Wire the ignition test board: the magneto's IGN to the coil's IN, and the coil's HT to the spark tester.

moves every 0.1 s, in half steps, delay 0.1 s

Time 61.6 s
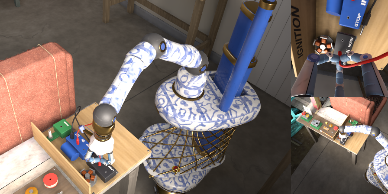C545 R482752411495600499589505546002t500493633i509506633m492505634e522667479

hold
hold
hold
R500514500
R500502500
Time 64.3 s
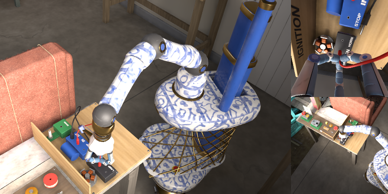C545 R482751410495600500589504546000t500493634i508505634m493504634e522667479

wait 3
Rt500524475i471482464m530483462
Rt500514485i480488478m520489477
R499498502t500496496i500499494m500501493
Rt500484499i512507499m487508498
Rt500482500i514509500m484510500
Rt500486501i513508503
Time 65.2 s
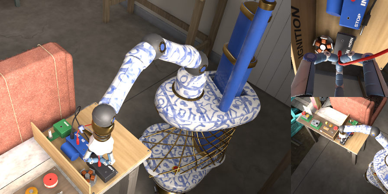C545 R482751411495600500589504546015t500483632i513507631m488507631e522667479

Rt500496500i506503501m494503501
Ri501500500
Rm501500500
Rt500501500
hold
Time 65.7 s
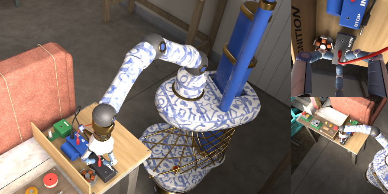C545 R482751411495600500589504546033t500475633i521512632m479512632e522667479

R500498500
R503494500
R506490499
R508486499
R517482497
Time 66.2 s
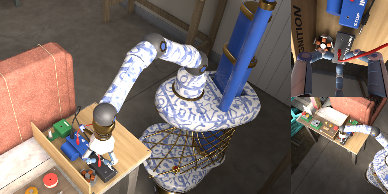C545 R483749410495600500589504546032t500476633i521512632m479512632e523667479

R530480497
R542486496
R553492494
R563494491
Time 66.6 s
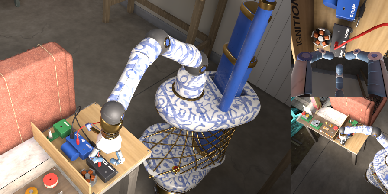C545 R490746410495600500589505546032t500476633i521512632m479512632e526663480

R563492491
R551494494
R534496497
R517498497
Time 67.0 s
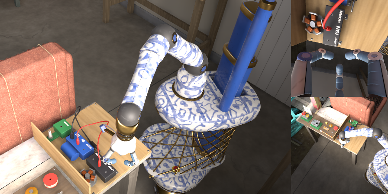C545 R502745408495600500589505546032t500476633i521512632m479512632e531658480

hold
hold
hold
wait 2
R500502500
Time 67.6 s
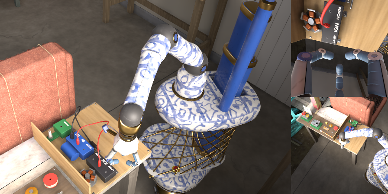C545 R503745408495600500589504546032t500476633i521512632m479512632e532657480

R500504500
hold
hold
hold
R505498511496506499500t500494500i505503500m495503500
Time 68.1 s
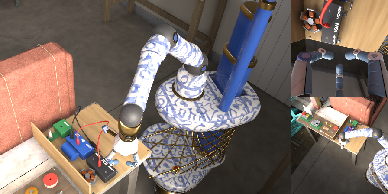C545 R503746408495600500589504546032t500476633i521512632m479512632e531657480

R511496523492514497500t500490503i510506505m490505505
R520496541487524493500t500488508i514508511m486508511
R526496556483534490500t500486513i514508513m486508513
R532494572476542485500
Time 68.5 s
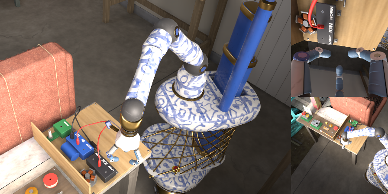C545 R505745412497600495593505537053t500466637i530517638m470517638e533652486

R533494580474548481500
R520496586474550479500
R503500581475550477500
R481504578474550474500t500498500
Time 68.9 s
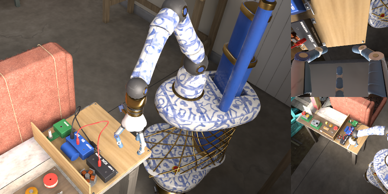C545 R512745428503597476600497503073t500457647i539523647m461523647e540640505

R463508572477546474500
R448512566480542473500t500499500
R439514557481536474500
R429516545485530477500e451528544
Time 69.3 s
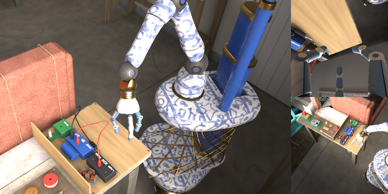C545 R506746444509590457593477470074t500455647i539523647m461523647e539639520

R423514529488524482500e449532527
R425514508494516488500
R431512493495510494500
R445508478498506496500
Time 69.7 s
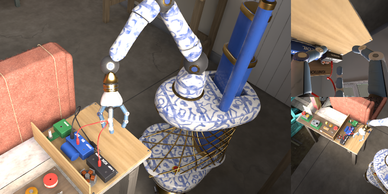C545 R490749450512584447581461457074t500455647i539523647m461523647e527646527

R458506473
R473504476
R482500484
hold
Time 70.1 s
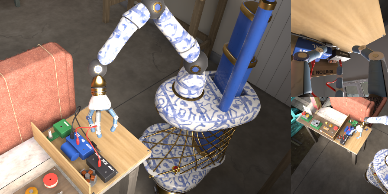C545 R480750445513583446580459456074t500455647i539523647m461523647e520652524

R498500499
hold
hold
R499502487
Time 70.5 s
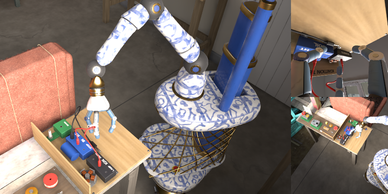C545 R479750444512583446580459455074t500455647i539523647m461523647e520652523

R499506474
R497510466
R497512463
R498518469
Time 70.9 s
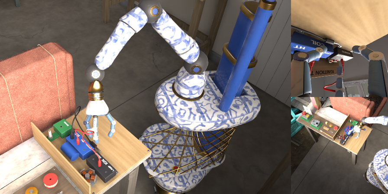C545 R479752438513583446580459455074t500455647i539523647m461523647e518654520

R500524480
R499522492
R500520497
R502516501
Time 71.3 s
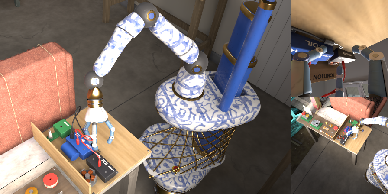C545 R478757434513583446580459455074t500456647i539523647m461523647e515657517

R505514503
R510510510
R514506515
R518502520
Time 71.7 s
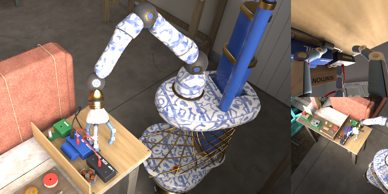C545 R480759436512583446580459455074t500456647i539523647m461523647e514658518

R520502520
R517500517
R512500514t500498500
R507502507
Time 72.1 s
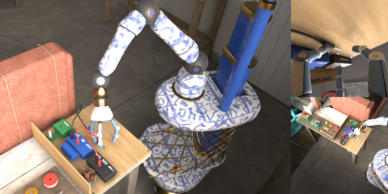C545 R483759440512583446580460455074t500456647i539523647m461523647e516656521

hold
hold
hold
R507500507
R514500515
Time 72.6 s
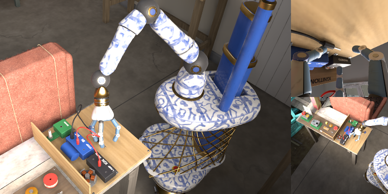C545 R484760440512583446580459455074t500455646i539523647m461523647e516656522

R519498521
R523496523
R516488519
R509476511
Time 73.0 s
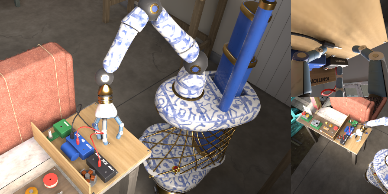C545 R488759444512583446580459455075t500455647i539523647m461523647e519653525

R512468518t500501500
R518464533502500501500
R524460549513500502500
R524462559527500504500
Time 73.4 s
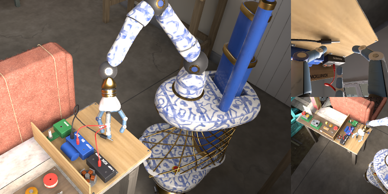C545 R491753449511584446580460455074t500455647i539523647m461523647e525648528

R521468557534500507500
R517474549534500507500
R508484530522500503500
R502494511
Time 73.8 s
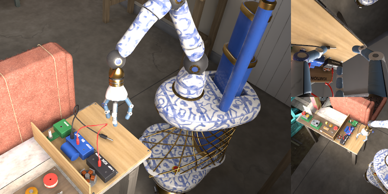C545 R495746462507593465581474447074t500455647i539523647m461523647e540638523

hold
hold
hold
hold
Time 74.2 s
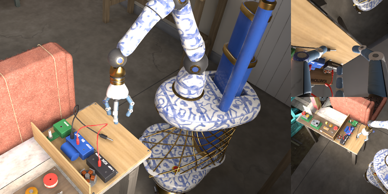C545 R496746463507595469581476446074t500455647i539523647m461523647e542637522

R500498500502508497500t500505495i495497495m505497495
R500498500505522493500t500509491i490494489m510494489
R500498500507538487500t500512487i489494487m511494487
R499496502507552483500t500512491i490495491m509495491
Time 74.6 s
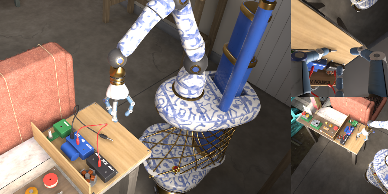C545 R496746463507595470574475437057t500463640i531518639m469518639e542637521

R496496502508558481500i491495496m509495496
R496496502511560481500i498498499m502498499
R496496502511560481500t500502499i496497499m504497499
R498494503510560483500t500504500
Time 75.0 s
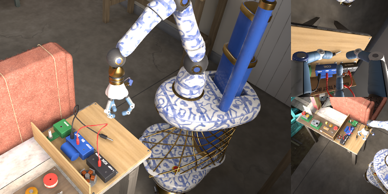C545 R495745464508596473536472411038t500473633i523513633m477513633e543637518

R498494503509560484500t500500501i490495495m510495495
R497496500510560483500t500503500i499500500m501500500
R497496500512560484500t500509496i492495496m508495496
R496496502510560485500t500502499i503502502m497502502
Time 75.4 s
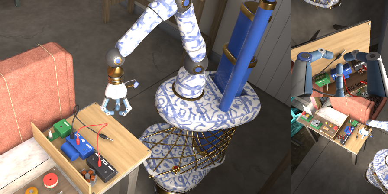C545 R494744464509597477489478403027t500476633i518510631m482510631e544636515

R498496503510560485500
R496498502510562485500i505503503
R497500500510562485500
R498500499511560488500
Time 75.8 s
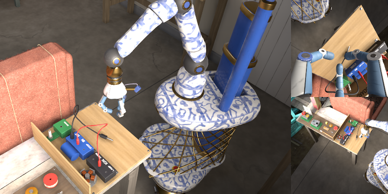C545 R494743465509598480445488417030t500477632i520512632m480512632e545636513

R497500498511560488500
R497500498511562488500
R497500500511562488500
R498500499510560490500
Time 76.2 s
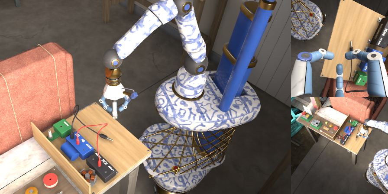C545 R493743464510598484413500450031t500477632i520512633m480512632e544637510

R497500498511562491500
R497500498511562491500
R497500500511562491500
R497500500511560491500
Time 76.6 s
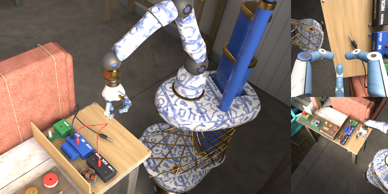C545 R492743464510599487401510495031t500477632i520512633m480512632e544637507

R497500498510560493500
R497502498512562494500
R497504498512562494500
R496506495512562494500
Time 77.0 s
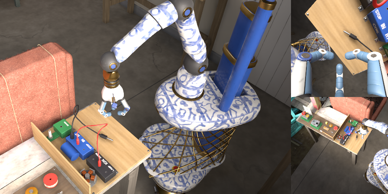C545 R492744464511599491410514541031t500477632i520512633m480512632e544638504

R494506491512562494500
R494508491511562495500
R494510491512562497500
R493512490512560497500
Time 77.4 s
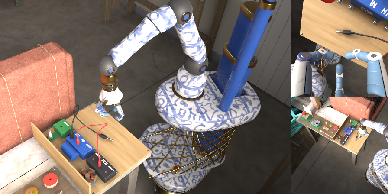C545 R490745463512599494439512579031t500477632i520512633m480512632e543640500

R493512490512560497500
R493512490511562498500
R494512491513562499500
R493510490513562499500
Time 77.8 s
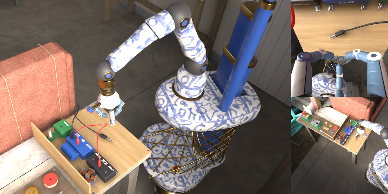C545 R489748460512599498481505598031t500477632i520512633m480512632e542642494

R494508491513562499500
R496508492512560501500
R497506493509546501500
R498504496506530499500
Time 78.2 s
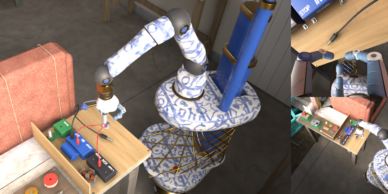C545 R488750459512599501526496597031t500477632i520512633m480512632e542645489

R498502499503514500500
hold
hold
R500500500500500500500
R498502499
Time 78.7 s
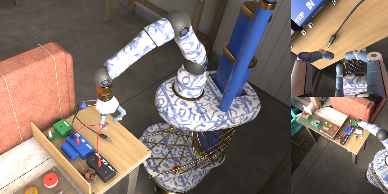C545 R487751458513599502535494593031t500477632i520512633m480512632e542646487

R495512497
R490526490501498498500
R483544483501498496500
R479558478
